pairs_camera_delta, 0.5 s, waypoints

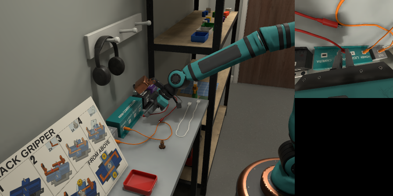R -2 73 1244, -64 70 32, 5 45 -89, 10. Camera 682, -3 -89 -45

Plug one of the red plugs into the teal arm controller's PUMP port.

position x=-5 y=+3 z=+3 rotation rx=+0.7 ry=+12.8 rz=+9.9 grip=-10
